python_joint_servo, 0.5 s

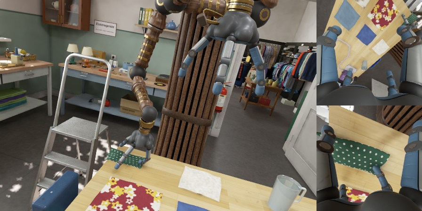R joints -78 -18 42 94 8 -87 -34, 407 -162 870, -4 -12 -99, 33 93 -13, 137, tips 0 -126 172, 139 0 164, -1 30 177, -143 0 159. L joints -57 87 85 102 -88 -96 45, 682 147 1428, 0 0 -100, 0 -100 0, 195, tips 0 110 179, 110 0 179, 0 -110 179, -110 0 179. Torso joints 715. Camera 1272 141 1524, -91 -25 -34, -32 93 17
right.servo_j([-1.357, -0.316, 0.725, 1.646, 0.134, -1.513, -0.599])
right.gripper.move(0.137)
right.move_thumb(0.000, -0.126, 0.172)
right.move_index(0.139, 0.000, 0.164)
right.move_middle(-0.001, 0.030, 0.177)
right.move_ring(-0.143, 0.000, 0.159)
left.servo_j([-0.999, 1.517, 1.479, 1.786, -1.537, -1.671, 0.788])
left.gripper.move(0.195)
left.move_thumb(0.000, 0.110, 0.179)
left.move_index(0.110, 0.000, 0.179)
left.move_middle(0.000, -0.110, 0.179)
left.move_ring(-0.110, 0.000, 0.179)
torso.move(0.715)

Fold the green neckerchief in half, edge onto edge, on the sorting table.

right.servo_j([-1.333, -0.377, 0.709, 1.673, 0.230, -1.399, -0.677])
right.gripper.move(0.141)
right.move_index(0.144, 0.000, 0.158)
right.move_middle(0.000, 0.035, 0.178)
right.move_ring(-0.143, 0.000, 0.160)
left.servo_j([-0.998, 1.517, 1.479, 1.785, -1.537, -1.671, 0.788])
